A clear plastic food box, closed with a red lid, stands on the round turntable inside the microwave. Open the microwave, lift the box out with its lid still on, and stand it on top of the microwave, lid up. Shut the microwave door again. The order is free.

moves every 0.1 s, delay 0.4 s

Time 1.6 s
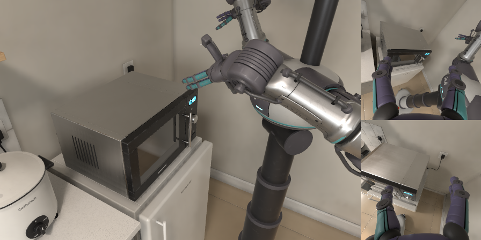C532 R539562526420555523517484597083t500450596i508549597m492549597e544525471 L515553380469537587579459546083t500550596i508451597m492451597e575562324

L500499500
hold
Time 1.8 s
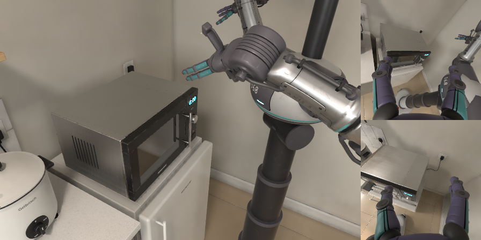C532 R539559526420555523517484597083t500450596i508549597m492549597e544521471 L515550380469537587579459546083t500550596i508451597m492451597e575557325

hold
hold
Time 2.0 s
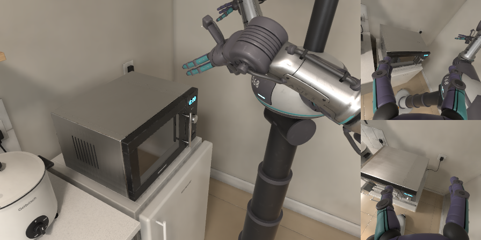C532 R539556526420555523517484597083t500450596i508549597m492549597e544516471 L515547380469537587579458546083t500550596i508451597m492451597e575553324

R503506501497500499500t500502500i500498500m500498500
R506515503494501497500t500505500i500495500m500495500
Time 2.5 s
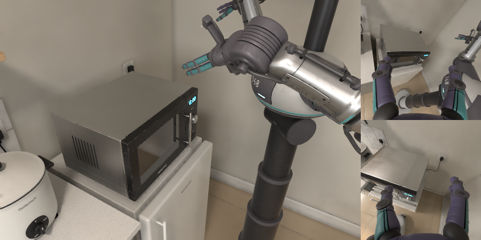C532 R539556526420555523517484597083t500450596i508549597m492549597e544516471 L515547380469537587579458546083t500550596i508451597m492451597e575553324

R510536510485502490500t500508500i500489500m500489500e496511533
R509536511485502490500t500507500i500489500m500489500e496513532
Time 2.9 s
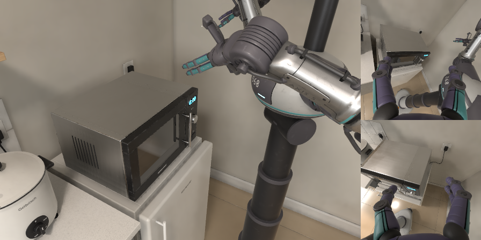C532 R541563527423562518518494598075t500457596i508543597m492543597e544517480 L515547380469537587579459546083t500550596i508451597m492451597e575553324

R507535509485502489500t500506500i500496500m500496500e495520527
R507535507485502488500t500508500i500496500m500496500e495521525
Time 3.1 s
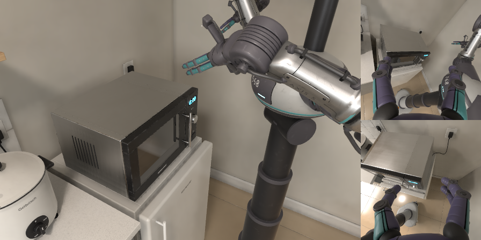C532 R544573530430571510520506598060t500464596i508534597m492534597e543519487 L515547380469537587579459546083t500550596i508451597m492451597e575553324

R506534506486502488500t500505500i500499500m500499500e496522523
R506534504486502488500t500508499i500490498m500490498e496523521
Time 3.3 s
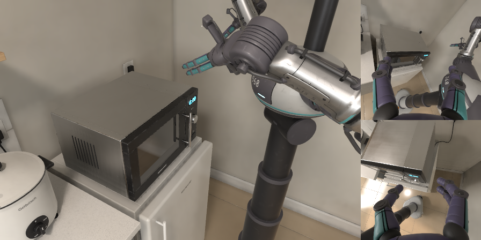C532 R546581532436577502522516596050t500467597i508528597m492528597e542523494 L515547380469537587579459546083t500550596i508451597m492451597e575553324

R507534503486502488500t500501500i500499500m500499500e496524520
R507534501487503488500t500502500i500499500m500499500
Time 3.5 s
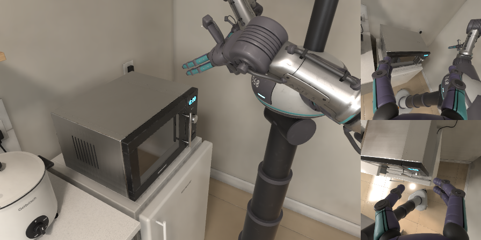C532 R548589534443582494524524594043t500470597i508524597m492524597e541527500 L515547380469537587579458546083t500550596i508451597m492451597e575553324

R507533499488503487500i500503500m500503500
R508532497488503486500
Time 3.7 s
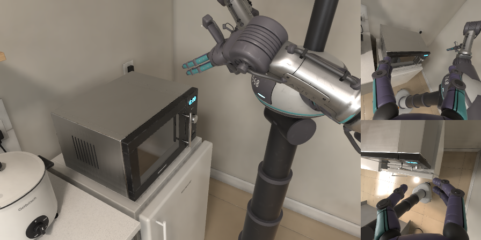C532 R549595535449585487527530591038t500474597i508523597m492523597e540532505 L515547380469537587579459546083t500550596i508451597m492451597e575553324

R509532495489504485500i500501500m500501500
R509532493491504485500
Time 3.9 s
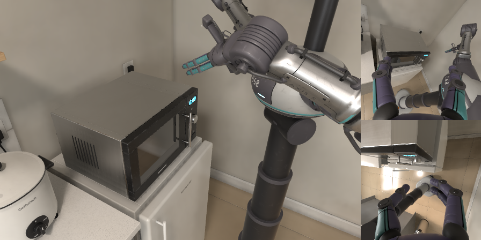C532 R551604536458588477533538586030t500477596i508518596m492518596e539537509 L515547380469537587579459546083t500550596i508451597m492451597e575553324

R509531491492503484500
R509529489493503483500
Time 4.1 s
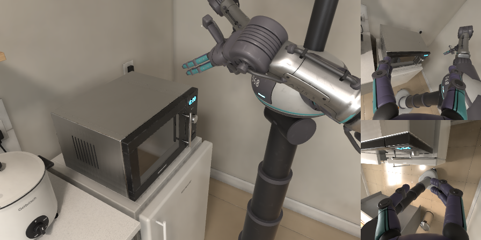C532 R552610536464589472537542583032t500477596i508520597m492520597e538542513 L515547380469537587579459546083t500550596i508451597m492451597e575553324

R508529488495503483500
R507529486499502482500
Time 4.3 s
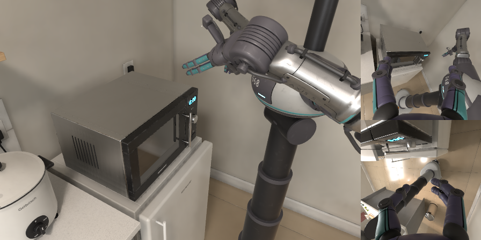C532 R554619535476590463546544577032t500477596i508521597m492521597e538547515 L515547380469537587579459546083t500550596i508451597m492451597e575553324

R505528484502500482500
R500527482505499483500
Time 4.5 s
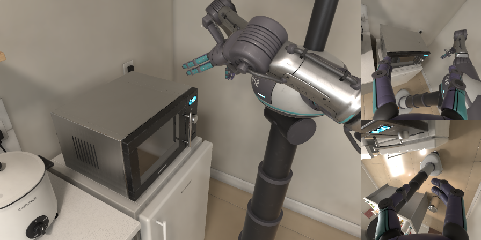C532 R556626533485590458553543573033t500478596i508521597m492521597e537551517 L515547380469537587579459546083t500550596i508451597m492451597e575553324

R496527480509498484500
R491524479512496487500
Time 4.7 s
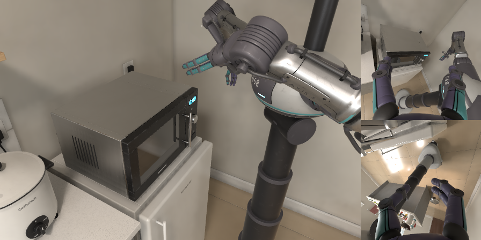C532 R558632530496589455560538570033t500478596i508521597m492521597e537555518 L515547380469537587579459546083t500550596i508451597m492451597e575553324

R487521479514495490500
R484517480516495492500
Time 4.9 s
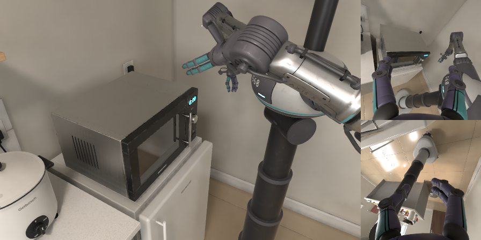C532 R560638527508589456565529570032t500478596i508521597m492521597e535557517 L515547380469537587579459546083t500550596i508451597m492451597e575553324

R483514480517496494500
R482510480518496495500
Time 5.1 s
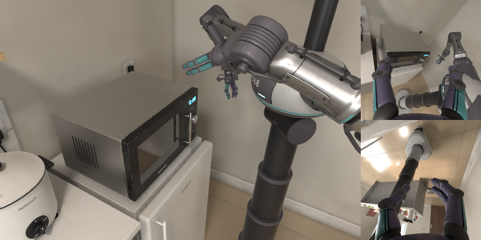C532 R559644523519590462567516573032t500478596i508521597m492521597e532559515 L515547380469537587579459546083t500550596i508451597m492451597e575553324

R482506480518496497500
R482503480518497498500
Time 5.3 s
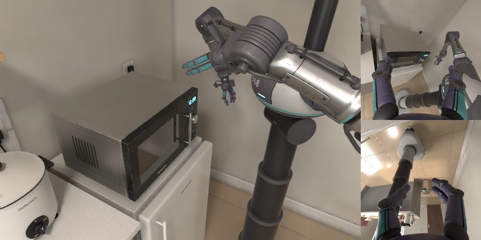C532 R557649518528592472565503576032t500478596i508521597m492521597e527560512 L515547380469537587579459546083t500550596i508451597m492451597e575553324

R482501481519498499500
R483499481519498501500
